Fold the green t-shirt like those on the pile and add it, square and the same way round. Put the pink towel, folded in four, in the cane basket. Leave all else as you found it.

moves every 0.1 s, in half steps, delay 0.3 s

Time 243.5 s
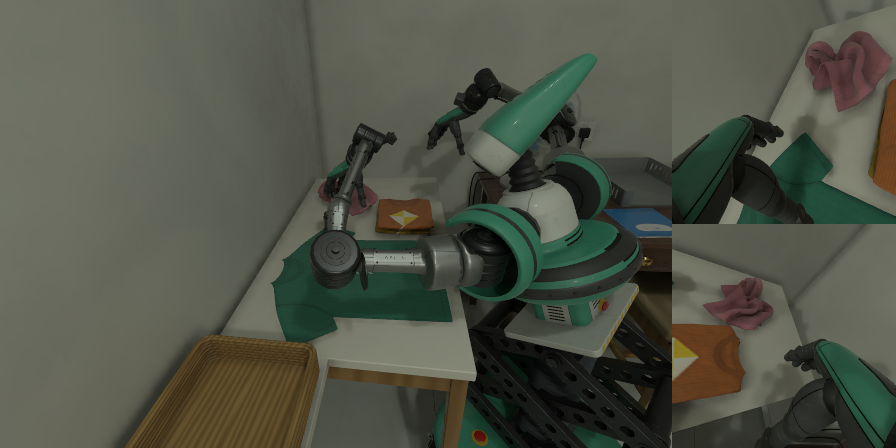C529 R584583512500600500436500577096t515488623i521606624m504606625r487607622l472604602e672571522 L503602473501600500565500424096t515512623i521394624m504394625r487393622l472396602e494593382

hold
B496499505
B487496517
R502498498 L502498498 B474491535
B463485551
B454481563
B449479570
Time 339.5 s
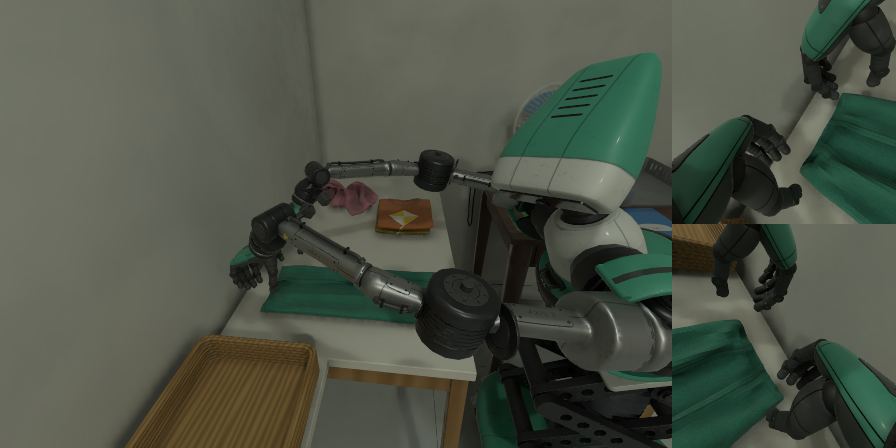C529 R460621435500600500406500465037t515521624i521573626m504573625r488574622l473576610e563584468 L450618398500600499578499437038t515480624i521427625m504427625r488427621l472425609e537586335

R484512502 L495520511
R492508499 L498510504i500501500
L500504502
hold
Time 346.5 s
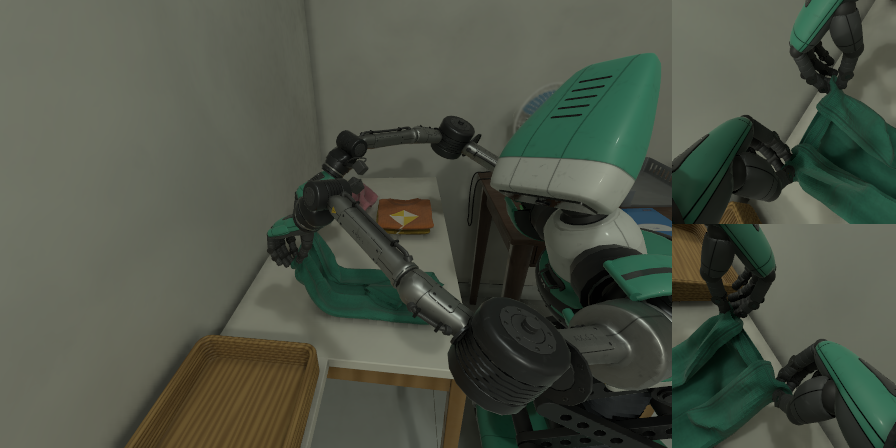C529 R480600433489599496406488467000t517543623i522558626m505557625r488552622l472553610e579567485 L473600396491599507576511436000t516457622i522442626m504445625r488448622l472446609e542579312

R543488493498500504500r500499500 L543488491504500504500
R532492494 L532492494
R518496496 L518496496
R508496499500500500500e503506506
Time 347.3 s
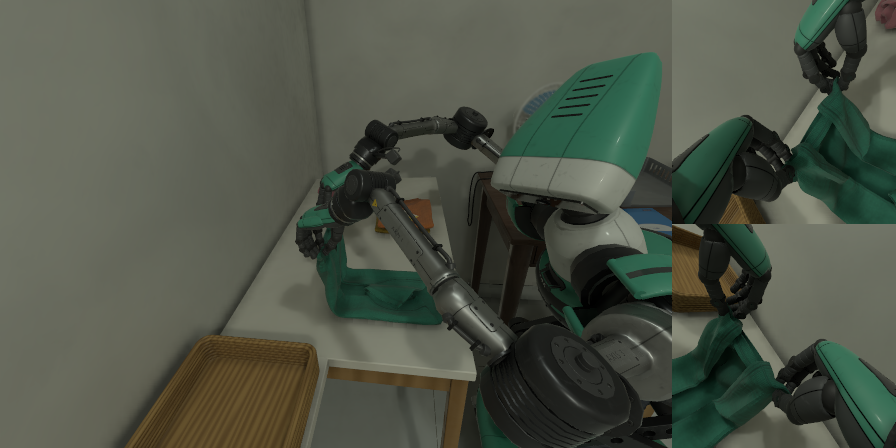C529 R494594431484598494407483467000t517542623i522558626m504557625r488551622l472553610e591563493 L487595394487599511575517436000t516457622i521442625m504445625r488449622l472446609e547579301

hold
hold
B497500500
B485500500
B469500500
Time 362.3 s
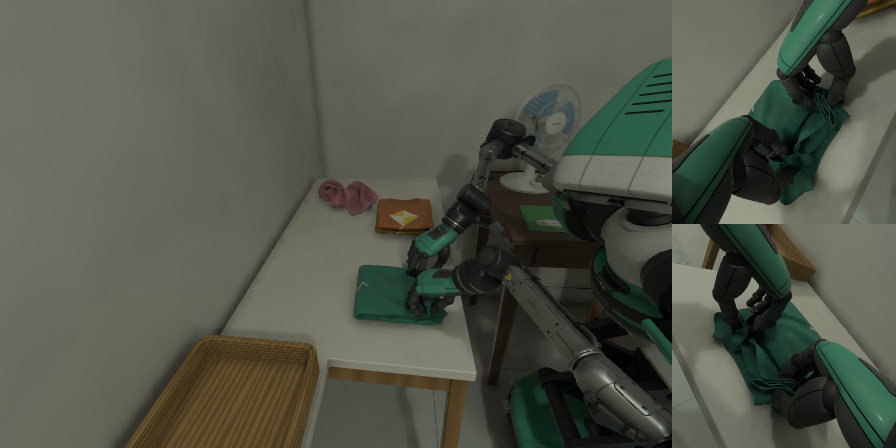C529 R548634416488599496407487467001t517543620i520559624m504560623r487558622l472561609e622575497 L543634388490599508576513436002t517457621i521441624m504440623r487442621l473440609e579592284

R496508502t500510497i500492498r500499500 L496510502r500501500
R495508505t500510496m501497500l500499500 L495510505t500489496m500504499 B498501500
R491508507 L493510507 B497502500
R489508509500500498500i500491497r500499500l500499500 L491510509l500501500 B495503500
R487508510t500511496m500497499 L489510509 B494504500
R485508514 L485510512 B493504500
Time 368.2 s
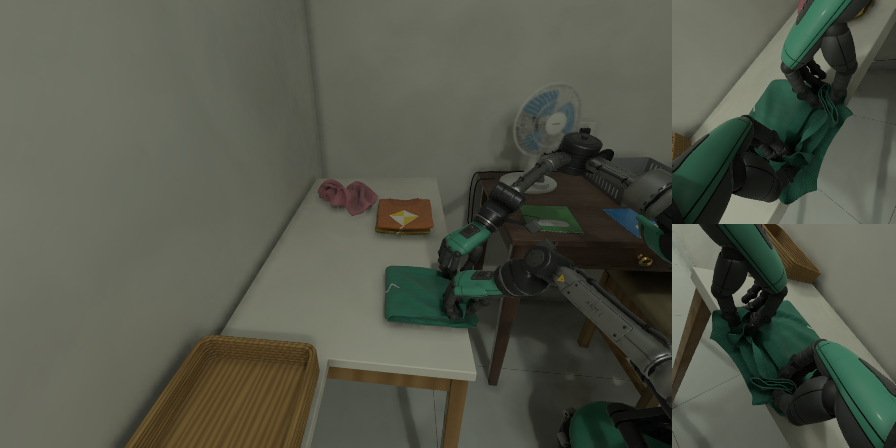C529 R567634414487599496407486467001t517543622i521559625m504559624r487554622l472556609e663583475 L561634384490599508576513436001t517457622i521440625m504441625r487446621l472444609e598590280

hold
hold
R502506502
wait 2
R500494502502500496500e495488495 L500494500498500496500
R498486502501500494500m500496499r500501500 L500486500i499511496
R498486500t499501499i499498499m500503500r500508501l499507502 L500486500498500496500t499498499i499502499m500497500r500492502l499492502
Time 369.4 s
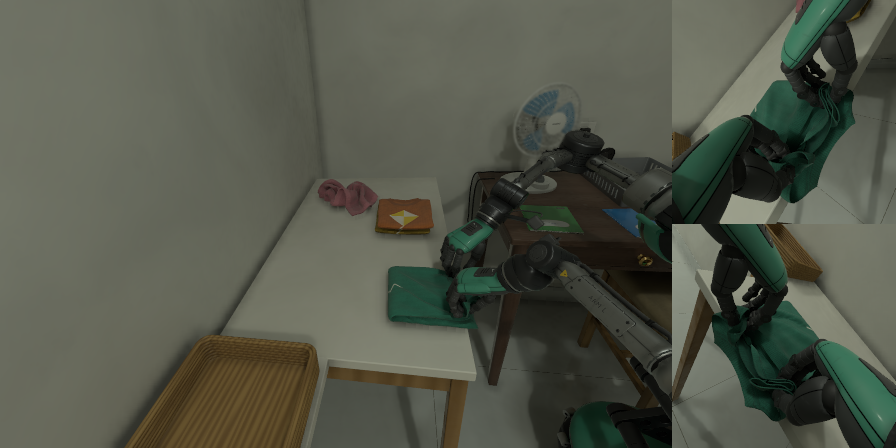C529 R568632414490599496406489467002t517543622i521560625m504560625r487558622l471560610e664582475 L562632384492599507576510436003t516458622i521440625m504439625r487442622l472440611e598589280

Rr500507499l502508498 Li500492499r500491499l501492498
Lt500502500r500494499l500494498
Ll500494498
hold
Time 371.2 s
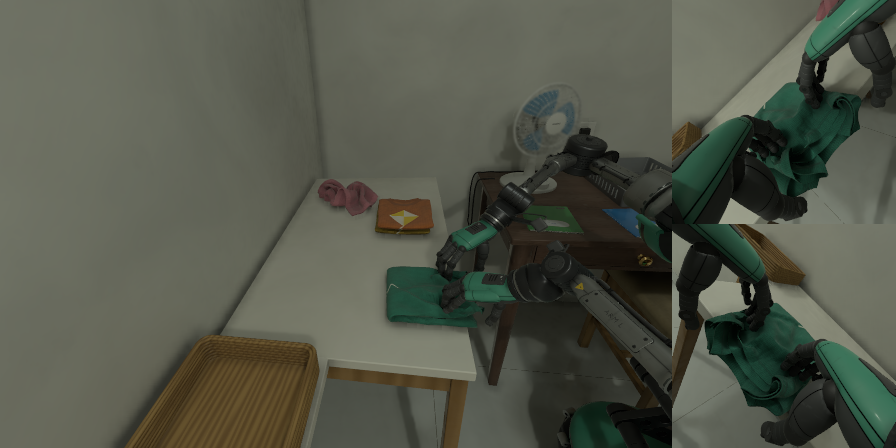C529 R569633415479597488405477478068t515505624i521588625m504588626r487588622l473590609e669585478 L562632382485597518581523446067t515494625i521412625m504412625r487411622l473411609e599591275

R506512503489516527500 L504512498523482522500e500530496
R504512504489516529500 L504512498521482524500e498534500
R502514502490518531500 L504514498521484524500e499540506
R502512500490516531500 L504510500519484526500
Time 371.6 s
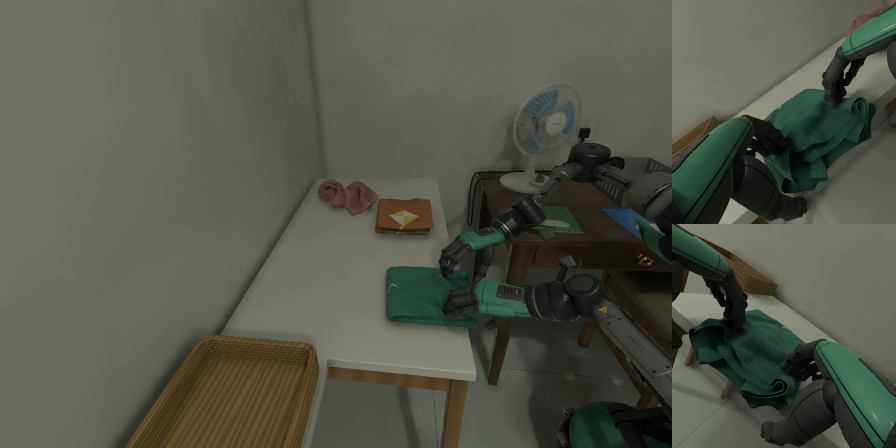C529 R570635416460590482409459493068t515505624i521588625m504588626r487589622l473590609e676592480 L563634381470590531582541461068t515494625i521412625m504411625r487411622l472409609e600597271

R502514500492514531500 L502514500519486526500
R500512500495512529500 L500514500517488524500
R500510500497510523500 L500512500512490519500
R500506500498506516500 L500506500508494513500
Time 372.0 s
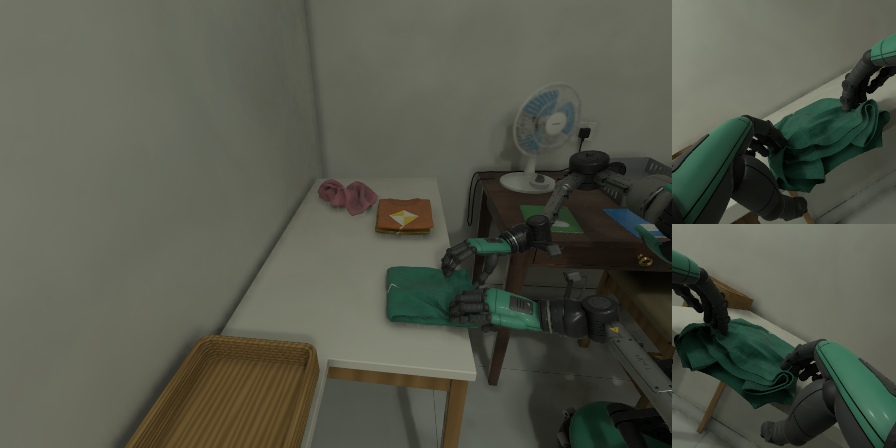C529 R570637416441578481420441506068t515505624i521588625m504588626r487589622l473590609e679599481 L563637381451578538577559478068t515494625i521412625m504411625r487411622l472409609e600605271

R500502500499504510500 L500502500503496508500
R500500500
R500500500500500500500
hold
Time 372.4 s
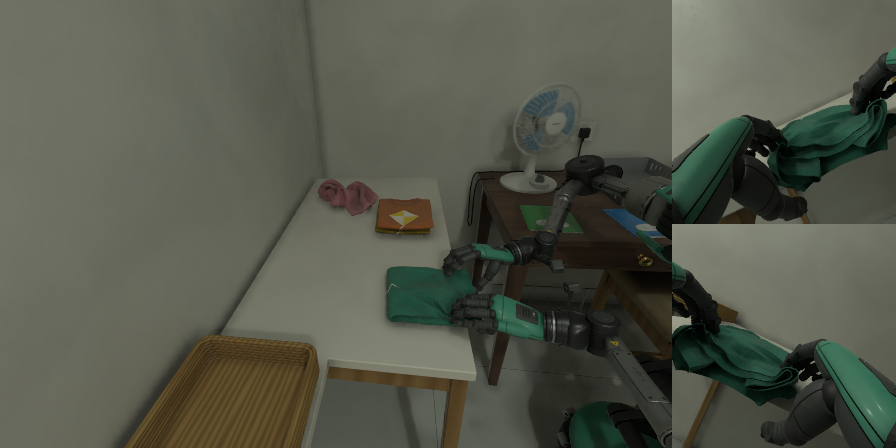C529 R570639416429568483430430512068t515505624i521588625m504588626r487589622l473590609e678602481 L562638381440568541570570487068t515494625i521412625m504411625r487411622l472409609e600611274

hold
hold
R500502500500500502500 L502502500502500504500i500501500r500502500l500502500
R502504500501500506500i500499500r500499500l500499500 L504506500503500510500t500499500m500502500
R502508500501500510500t501505500i500497500m500499499r500494500l500494500 L506510497504500514500t500498500i500502500m500501500r500506500l500505500
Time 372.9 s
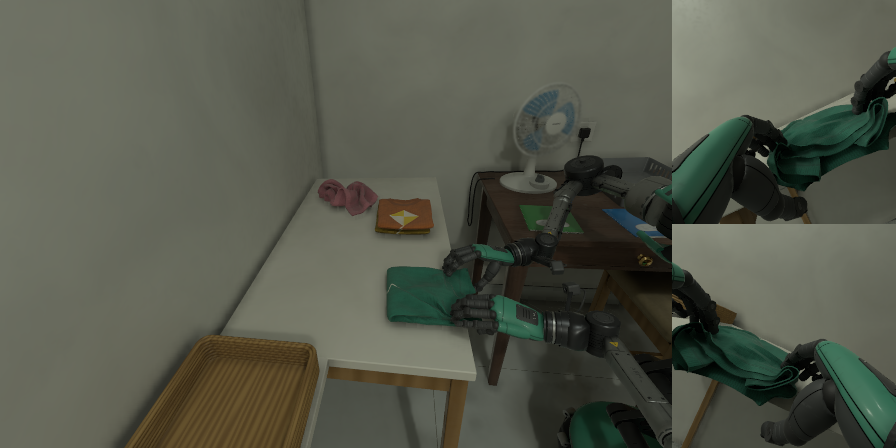C529 R570639416428568483430429513068t515505624i521588625m504588626r487589622l473590609e678603481 L562638381439568540570570487068t515494625i521412625m504411625r487411622l472409609e600612274

R502508500501500512500t500502500i500498500m500498500r500498500l500499500 L506510497504500516500t500492500i500505500m500503500l500504500e502510502
R502508498501500512500t500504500i500497500r500495500l499497499 L506510497504500518500t500498500i500502500r500501500l500500501e500510502
R502504498501500510500t500509500i500494500m500496500r500496500l499497499 L504508498504500520500t500497500i500503500r500503500l500503500e500512504
R500504498501500510500t500501500i500499500m500499500r500499500l500499500 L502508500504500518500t500500499m500502500r500501500l500501500e500514504
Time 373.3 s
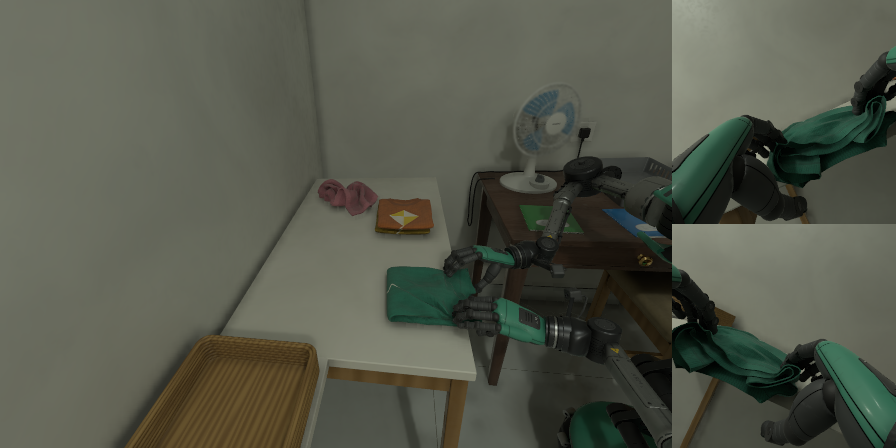C529 R570640416425564484434426512065t515507624i521586625m504588625r487586622l473586610e678603481 L563640381434563541565575488066t515493625i521413625m504412625r487415622l472413609e600614274

R496502498501500510500t500506500i500496500m500497500r500496500l500497500 L498504500504500518500t500498500i500502500m500501500r500504500l500505499
R494504499501500508500t500499500i500499500r500501500l500501500 L496502500504500516500t500491499i500506500m500503500r500504500l500503500
R492502501503500506500t500502500i500498500m500499500r500497500l500497500 L496504500504500514500t500497500i500504500m500505500r500502500l500501500
R494500501502500504500t500509499i500495500m500497500r500497500l500497500 L494502501503500510500
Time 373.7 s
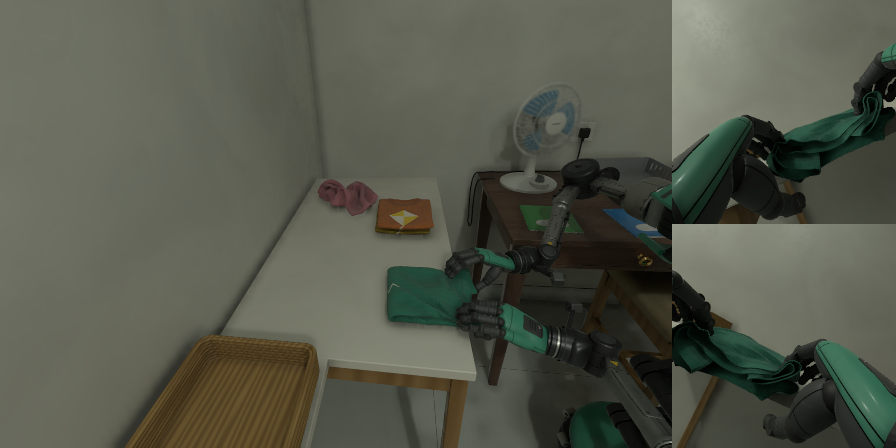C529 R569641416420559484440421511057t515512625i521583625m504586625r487582622l472584609e677605481 L563641381427553543555583490059t515489624i521416625m504414625r487417622l472416609e600616275

R496500500500500504500t500499500i500499500m500499500r500499500l500499500 L496502500501500508500t500497500i500503500m500502500r500504500l500504500
Rt500506500i500496500m500497500r500496500l500497500 Lt500501500i500501500m500503500r500499500l501500500
Rt500495500i500501500m500497500r500502500l500503500 Li500499500r500499500l500499500
Ri500501500
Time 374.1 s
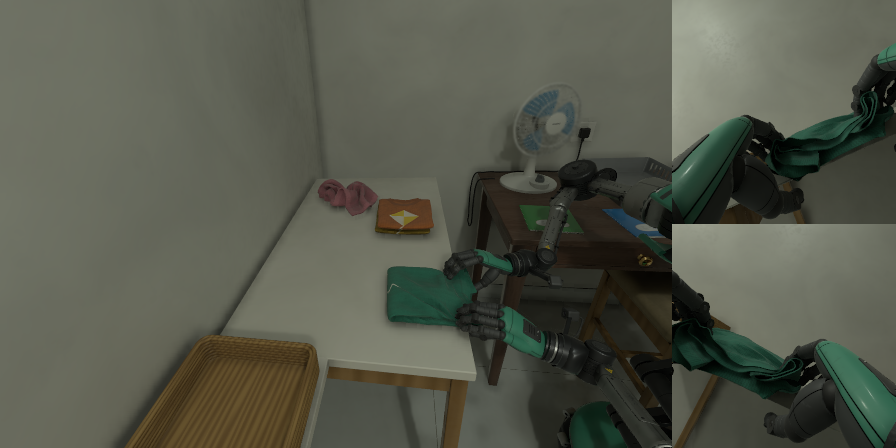C529 R568641416418556485443419510050t515517624i521580625m504584625r487579622l472581609e675606480 L562641381423546544547588492051t515485624i521420625m504418625r487420622l472418609e600618276

Ri500502500m500497500 Li500499500m500502500l500499500
hold
Rt500502500i500499500m500499500r500496500l500496500 Lt500498500i500501500r500505500l500505500
Rt501509500i500496500m500498500r500495500l500494500 L502500500500500498500t501492499i500504499m500502499r500506500l500506500
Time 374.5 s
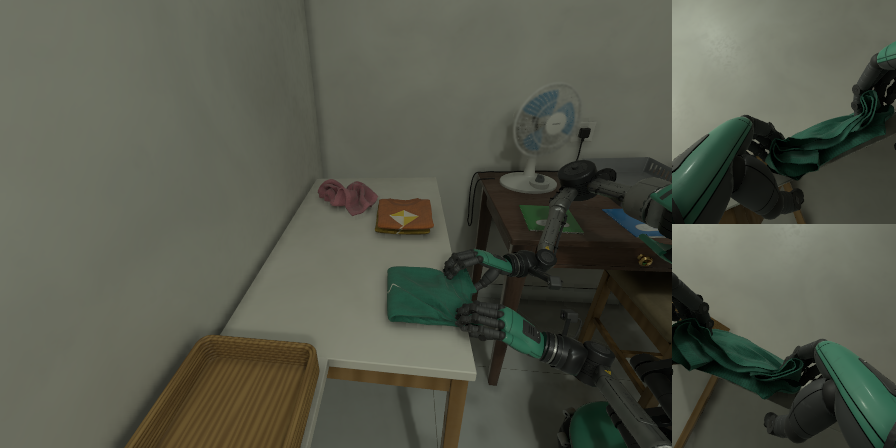C529 R568641416418555485444418510052t515514624i521581625m504582625r487580622l472583609e675606480 L562641381422545544546588492051t515486624i521420625m504420625r487420622l472418609e600618276

R502498500t500504500i500495500m500495500r500497500l500496500 L502498500t500497500i500504500m500504500r500503500l500503500
Rt500505500i500497500m500497500r500497500l500497500 L502496500500500498500t500494500m500503500r500503500l500503500
R504496500t499500500 L502494500500500498500t500500501m500502500l500501500
R504496498r500497500l500497500 L502494500i500501500r500503500l500503500
R504494498t500505499i500496500m500497499r500497500 L502494500500500498500t500494499i500504499m500503499r500504500l500503500
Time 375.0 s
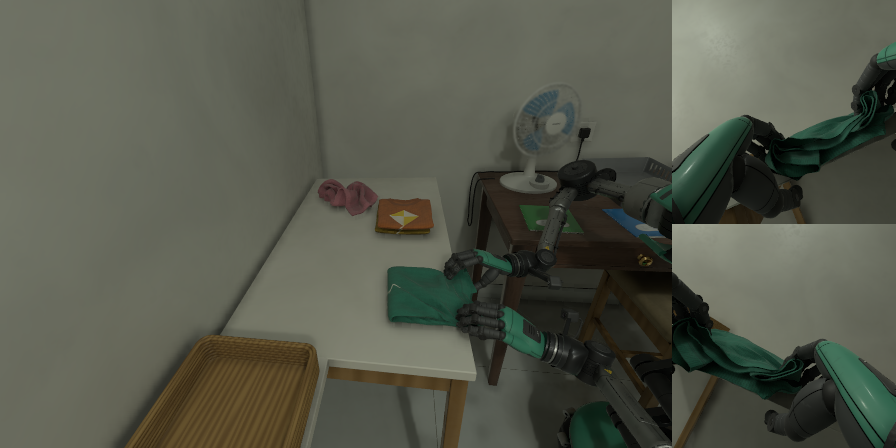C529 R568641416418555485444418510046t515518624i521579625m504581626r487577622l472578609e675606480 L562641381422545544547588492044t515481624i521422625m504421625r487424622l472422609e600618276

R504494500t500501500i500498500l500498500 L502494500500500498500t500498500i500502500m500502500r500502500l500501500
R504494500t500504500i500495500m500494500r500497500l500497500 L502494500500500498500t500496500i500505500m500505500r500503500l500503500
R504496500i500495500 L502494500500500498500
R504494500t500503500m500495500r500496500l500496500 L502494500500500496500t500497500i500504500m500505500r500504500l500504500
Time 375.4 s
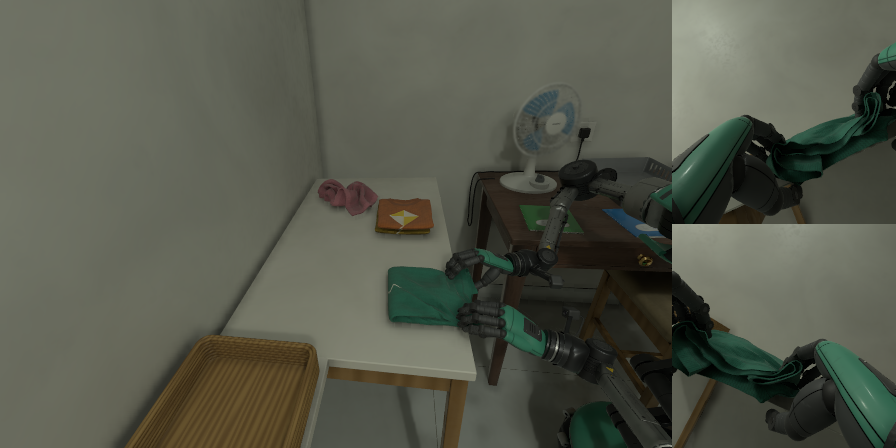C529 R569640416418555485443418511044t515519624i521578625m504579626r487574622l472576609e675606480 L562640381423546544548587491041t515480625i521424625m504423625r487427622l472425609e600618276

Rt500503500i500495500m500494500 L502494498i500504500m500505500
R502494500t500503500i500495500m500494500r500496500l500496500 L504494498500500498500t500496500i500504500m500505500r500504500l500504500
R504496500t500503500i500495500m500494500r500497500 L504494500500500498500i500505500m500505500
R504494500t500503500i500495500m500494499r500496500l500496500 Lt500496500i500505500m500505500r500504500l500504500
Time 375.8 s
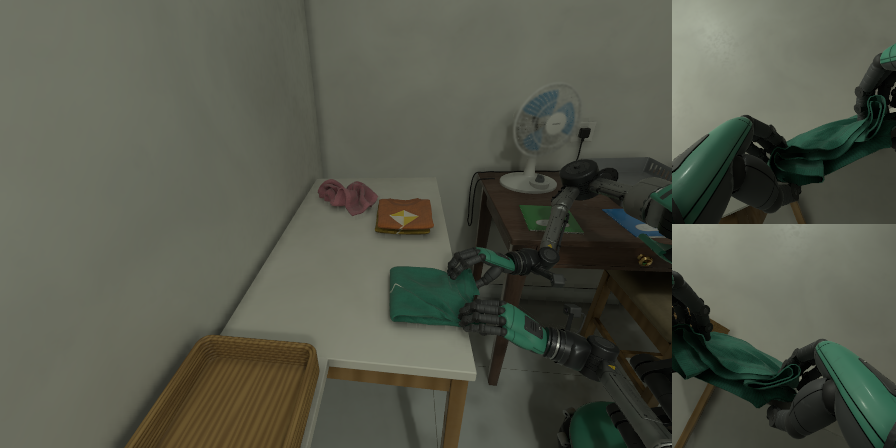C529 R569639416418555485443418511036t515523624i521573625m504574626r487571622l472573609e676606481 L563639381424548544549587491033t515476624i521428625m504427625r487430622l472428609e600617276

R504496500t500504500i500495500m500494499 L502494500500500498500i500505500m500505500
R504496498i500494500m500494499r500496500l500495500 L502494500t500492498i500504499m500503499r500504500l500504500
R504496498t500504500m500494500 L502494500500500498500t501484495i500508498m500505498r500504500l500504500e498490500
R504494500t500504500i500494500m500495500r500496500l500496500 L502494500500500498500t502479493i499510497m500506498r500504500l500504500
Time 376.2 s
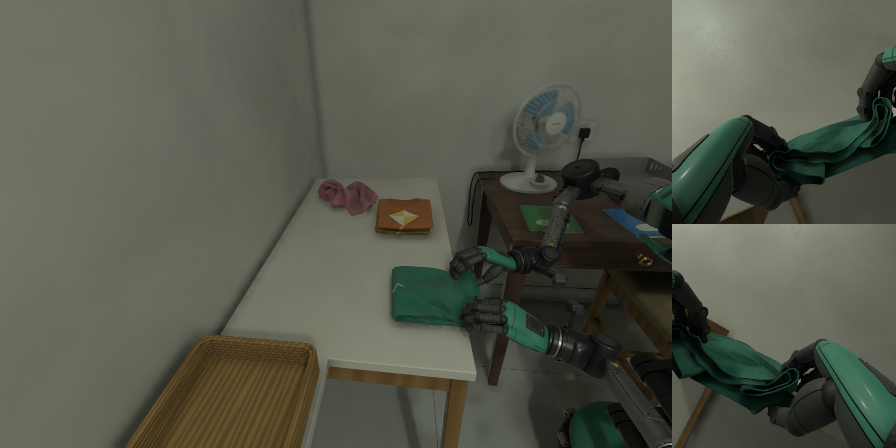C529 R570638416418555485444418510027t515526624i521568626m504569626r487566622l472569609e677605481 L563638381425549544551586491024t516472624i521433625m504432626r487434622l472432609e600617275

Rt500504500m500495499r500497500 L504494500500500498500m500505498
R504496500t500504500i500495499m500494499r500495500l500496500 L504496500500500496500t501489496m500504498l500502500
R502496500t500504500r500497500 L502496500i500509497m500505498r500502500
R502496500t500503499i500495499m500498499r500495500l501495500 L502496500t501490496l500502500
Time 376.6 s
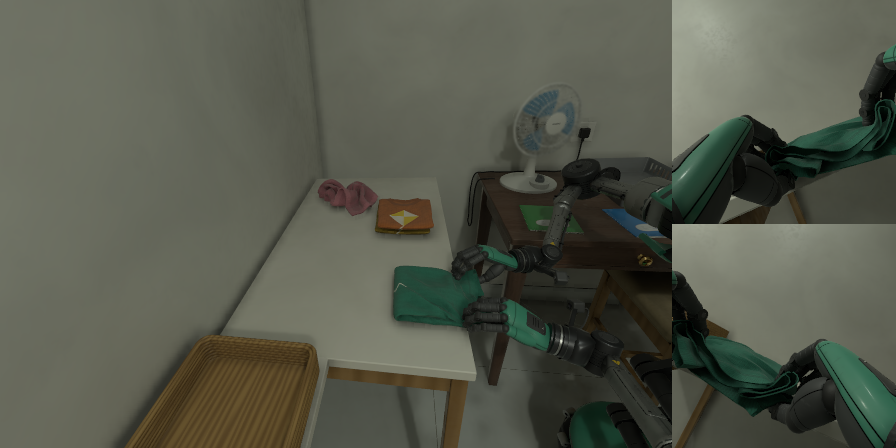C529 R570637416418555485444418511018t515531624i521563626m504564626r487562622l472564609e678605481 L564637381425550544552585491007t516460621i521439624m504437625r487439622l472437609e600615275

Rt501511496i499491497m500497498r500495500l501495500
Rt502518493i499488496m500494497r500495500l500495500
Rt502519493i499487496l500497500 Lt501490496
Lr500501500
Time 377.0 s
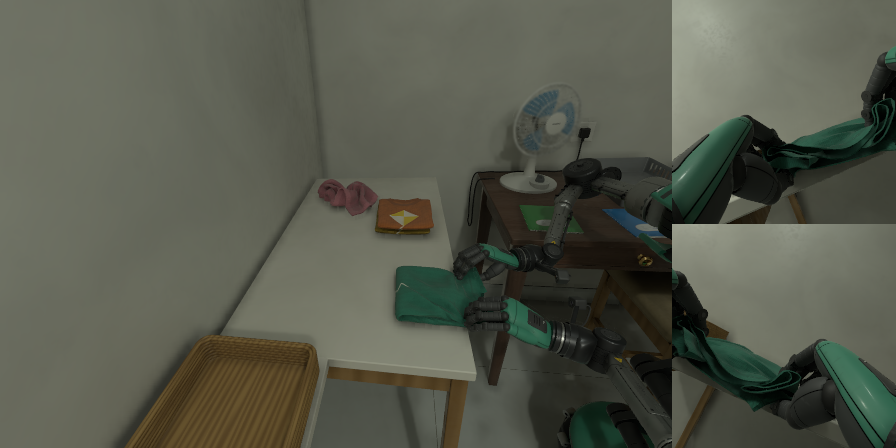C529 R571636416418555485444418511010t515534624i521559625m504560626r487558622l472560609e678605481 L564636381426551544553584491005t516458621i521439625m504438624r487441622l472439609e600615275

hold
Rm501494498r500499500l500499500 Lt501489496
Rt502517494i499486495
Rm500493498r500499500 Li500510497m500505499
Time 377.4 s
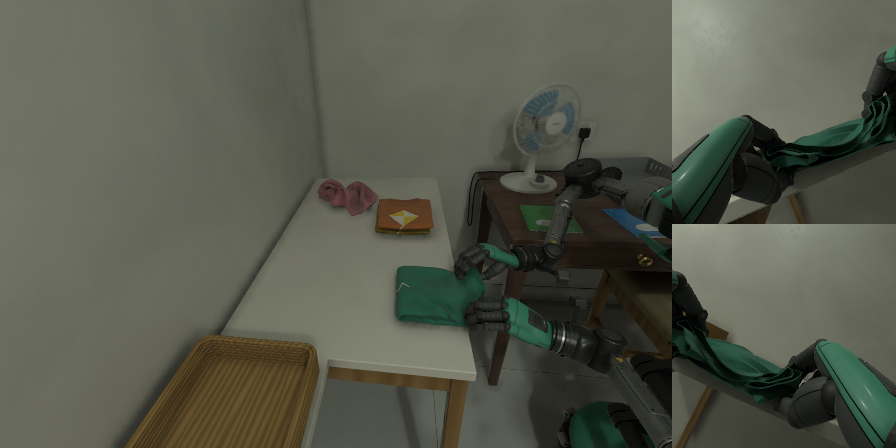C529 R571636416418555485444418511005t516539623i521558626m504559625r487552622l472554609e678605481 L564636381426551544553584491004t516458621i521438625m504438624r487442622l472440609e600615275

Rr500499500l500499500 Ll501501500
Rt502517493i499485494m500492497r500499500l500499500
Rr500499500l500498500 Lr501502499
R500500500t502518493r500499500 L500498500l500501500
R500494500500500498500 L500492498498500496500m501505498
R500484502500500496500 L500482498497500494500r500501500
R496472502499500494500 L498470500497500490500t501488496
R494460503499500490500i499485495 L494458501498500486500i499510497e497470492
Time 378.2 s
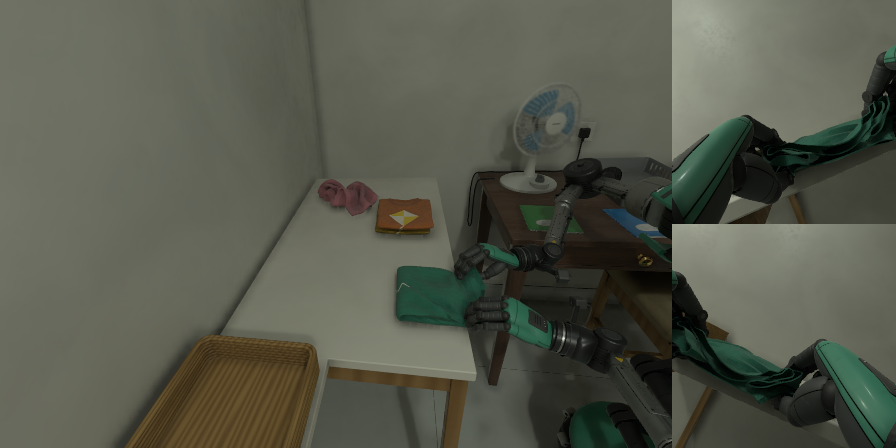C529 R571636416418555485444418511004t516539623i521558626m504559626r487551622l472552609e678605481 L564636381426552543553584491004t517458621i522439625m504439625r488443622l473441609e600615275

R488450503498500486500 L492450499498500482500i499511497e497460492
R484444504498500482500 L488442499495500478500t500488495m500505498r500501500l500501500
R478438505495500476500i499485494r500499500e492464499 L480438502493500475500i499512496
R472434505495500472500i499485494m501493497 L472434505495500472500m500506498
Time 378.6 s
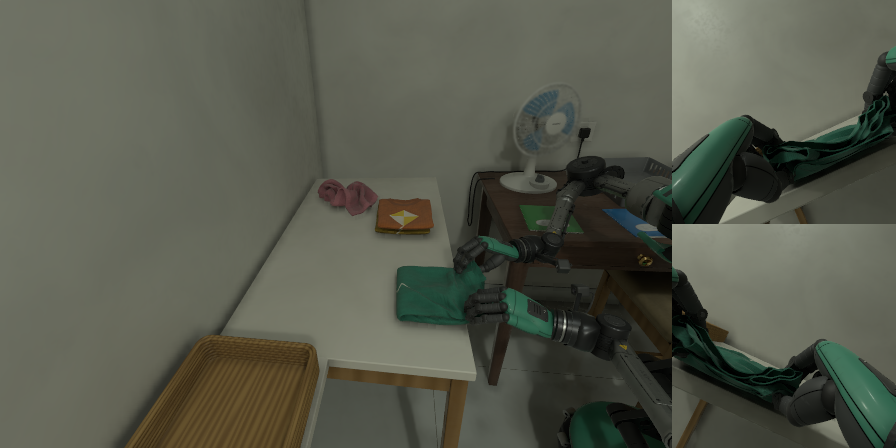C529 R570630416421559485439421511004t516539623i521558626m504558625r487551622l472552609e680603481 L563630381431558543560579489003t517457622i521438625m504439625r488443622l473442609e600611274

R468430506495500470500 L466434506495500472500r500501500
R466432506494500468500 L464432506493500471500e499444506
R462434506494500466500 L460434507492502469500t501487494
R457434507494502466500 L457434509492504469500i499512496
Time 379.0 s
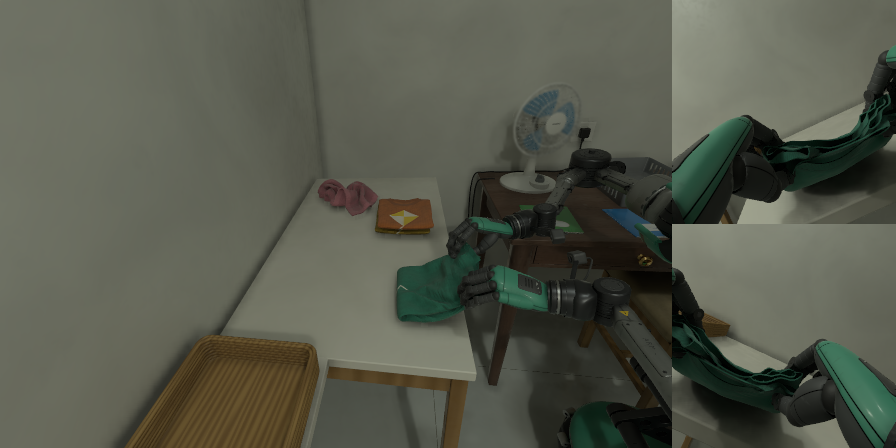C529 R565618417432571483427433513004t516539624i521557626m504558625r487550622l472552609e679597481 L559618381442571541573567487003t517458622i521439625m504440625r488444622l472442609e599603273

R451436508494504464500 L451438508492506467500
R447436508492506465500 L445436510492506467500
R453436508492508467500t502519492 L445434510492506469500
R464438504493510471500 L449436510492508469500
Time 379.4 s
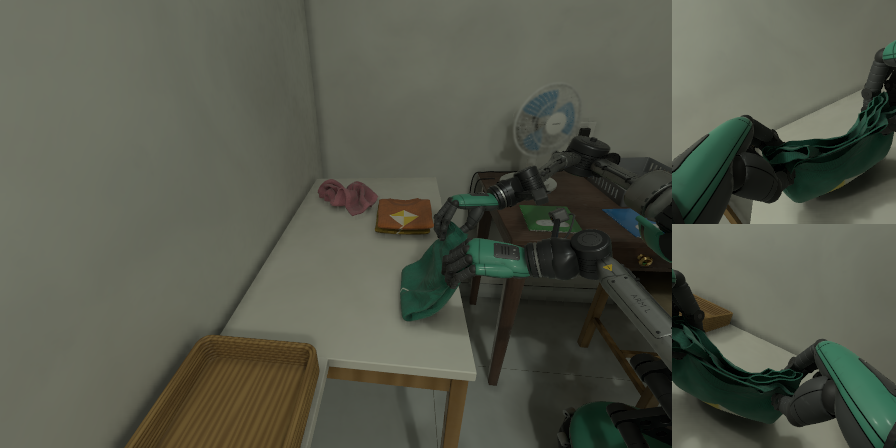C529 R558605419449584480414452516004t516539624i521556626m505558625r487550622l472552609e671587478 L552605383460583538586549483003t517458622i521439625m504441624r488444622l473442609e599593275

R482438502493514475500e461450462 L453438510493512471500
R494440499493518479500 L457438509493516475500
R498440496494524481500 L459438511493522479500
R500442496492526481500 L461440511492526483500l500501500
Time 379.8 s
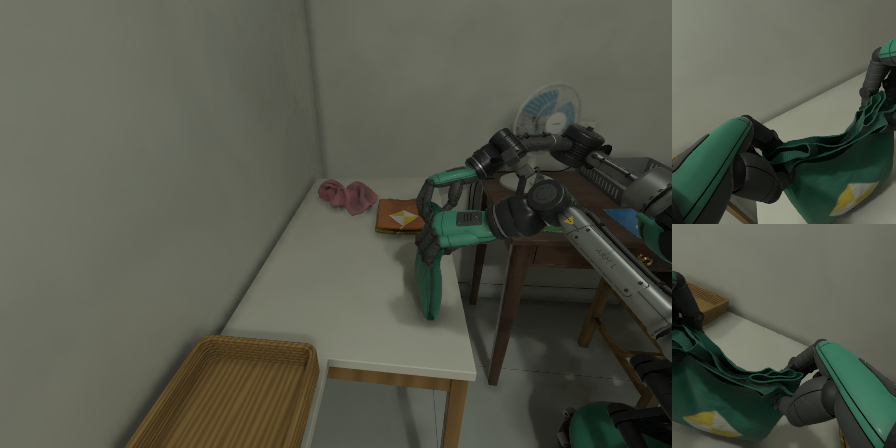C529 R550593420468592478407473524004t516538624i521556626m505558625r487550622l472552609e659576471 L541593384482592535593527476003t516459622i520440625m504441624r488444622l473442609e598585283

R500448496494528483500 L465448510492528487500r500501500
R500454496494528487500 L471456509495528489500
R501464494497524490500 L479464507497522492500
R502474496497516494500e484490480 L486476504498516496500
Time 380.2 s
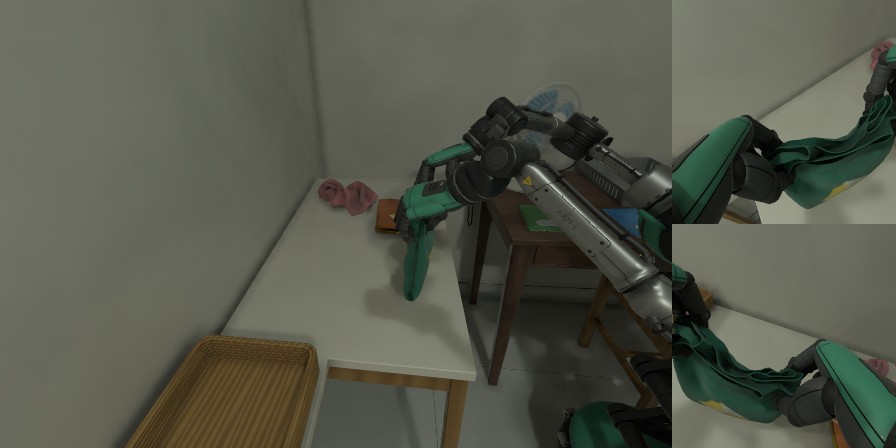C529 R549581419478595477409488540004t515538624i521556626m505558625r487550622l472552609e653567464 L534581386502595531591511460003t517459622i520440625m504441624r488444622l472443609e598579297

R502488498500508496500e489502491 L494488501
hold
R500498500 L498498498500500500500
hold
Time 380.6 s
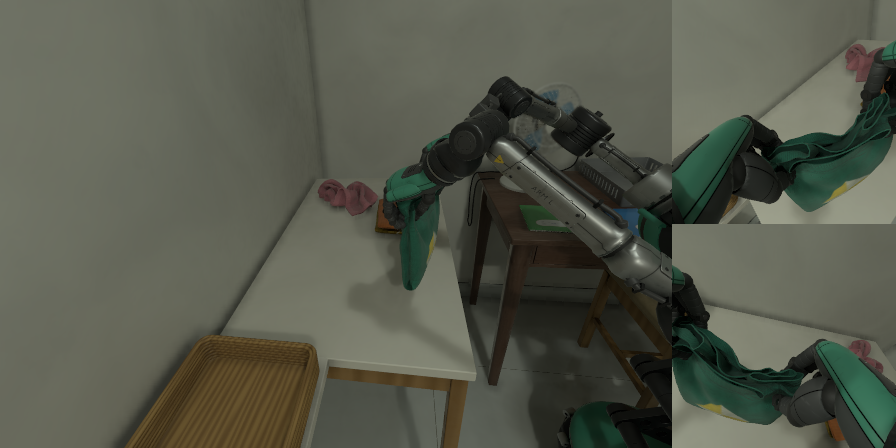C529 R550574418480595477415495553004t515538624i521556626m505558625r487550622l472552609e649562457 L531575388511595528584506447003t517459622i520440625m504441624r487445622l472443609e601573312

hold
hold
hold
hold
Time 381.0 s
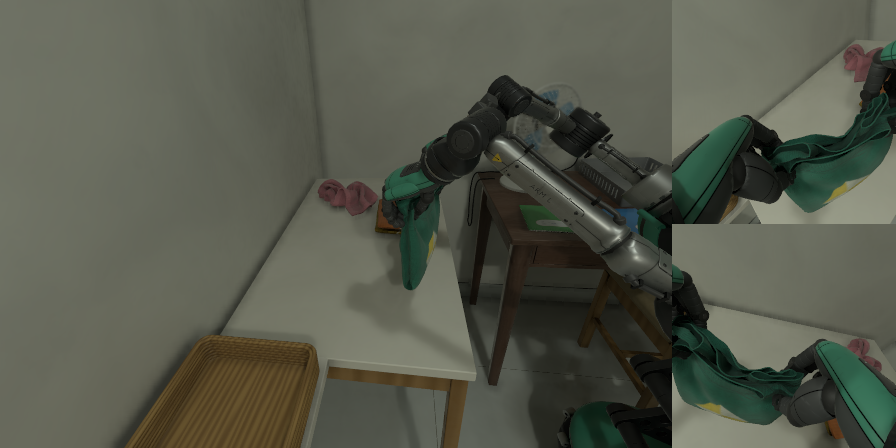C529 R550574418481596478415495553004t515538624i521556626m505558625r487550622l472552609e648562457 L531574388511595528584506446003t517459622i520440625m504442624r487445622l472443609e601572314

hold
hold
hold
hold
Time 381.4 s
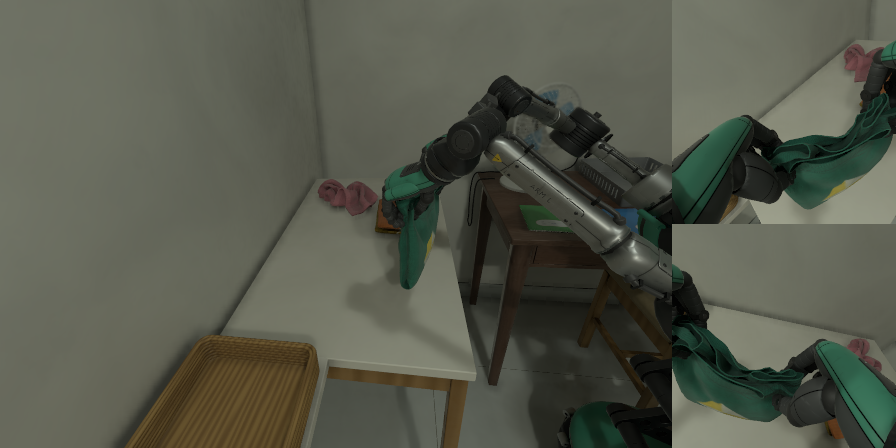C529 R550574418481596478415495553004t515538624i521556626m505558625r487550622l472552609e648562457 L531574388511595528584506447003t517459622i520440625m504442624r487445622l472443609e601572314

hold
hold
hold
hold
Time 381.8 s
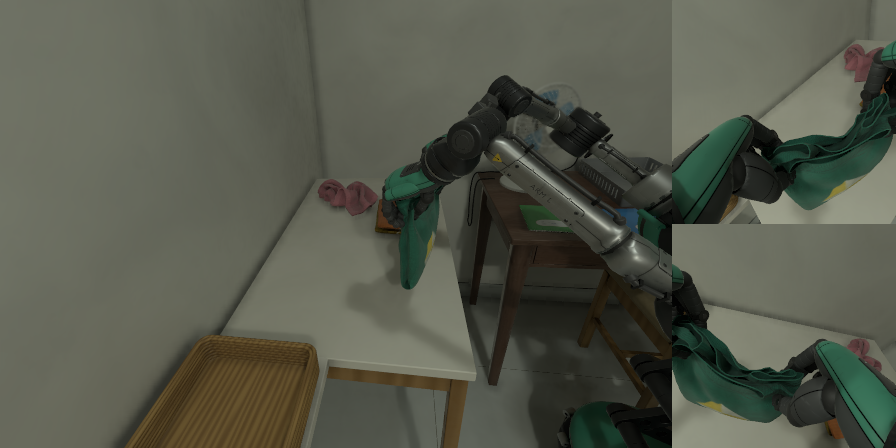C529 R550574418481596478415495553004t515538624i521556626m505558625r487550622l472552609e648562457 L531574388511595528584506447003t517459622i520440625m504442624r487445622l472443609e601572314

hold
hold
hold
B503501496
B508503488
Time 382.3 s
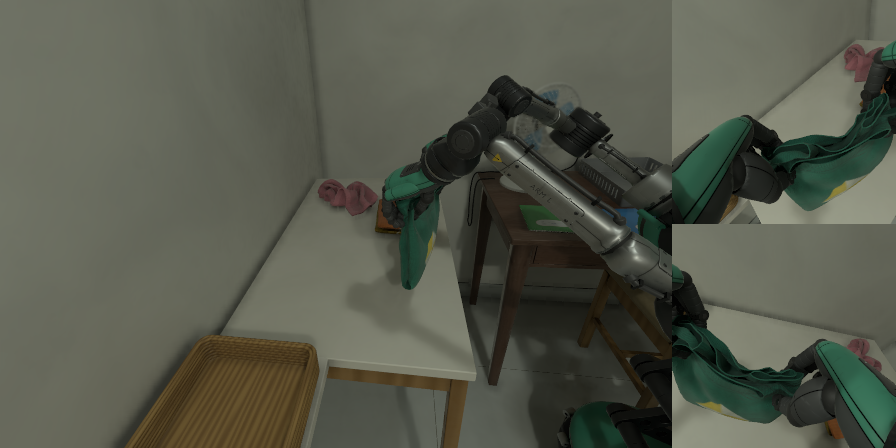C529 R550574418481596478415495553004t515538624i521556626m505558625r487550622l472552609e648562457 L531574388511595528584506447003t517459622i520440625m504442624r487445622l472443609e601572314

B514505478
B520506469
B525507462
R500500502 B528509456
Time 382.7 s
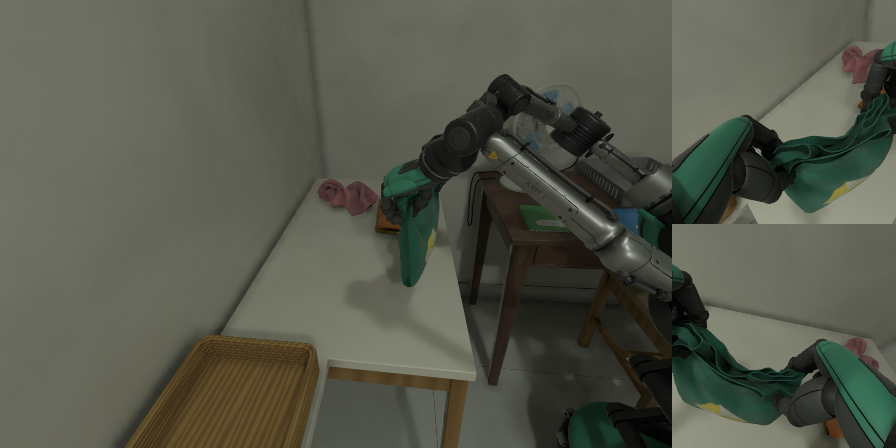C529 R550574421480596478417495555004t515538624i521556626m505558625r487550622l472552609e648562457 L530574391512595528583506445003t517459622i520440625m504442624r487445622l472443609e600572315

Lt500485494 B531510451
B533510448
B534510448
B533510449
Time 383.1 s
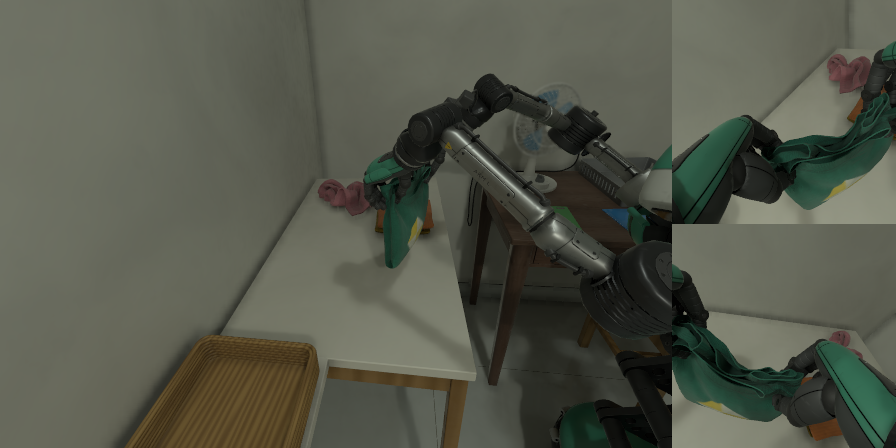C529 R548575438478596480423495564004t514538624i521556626m505558625r487550622l472552609e650563462 L525574409515595526577505436003t517459622i520440625m504442624r487445622l472443609e587572325

B531509451
B528509455
B525508461
B520507469
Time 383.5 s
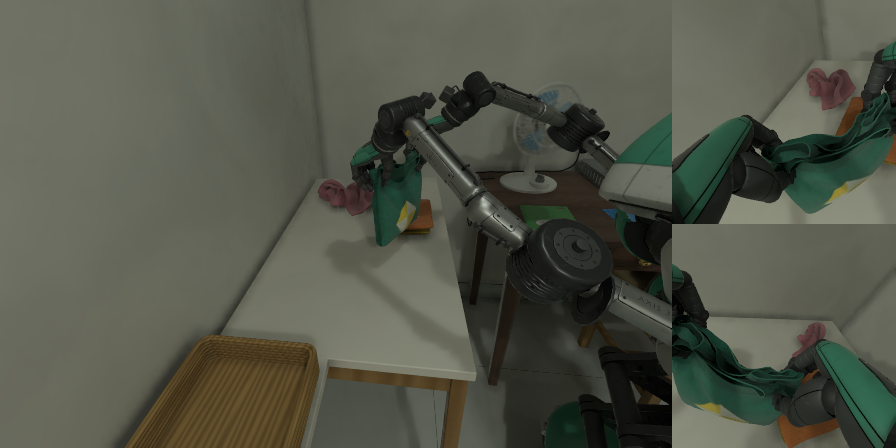C529 R548575459475596484433495574004t514538624i521556626m505558625r487550622l472552609e653563468 L521575434519595524567505426003t517459622i520440625m504442624r487445622l472443609e571572342

B515504477
B508503486
hold
hold
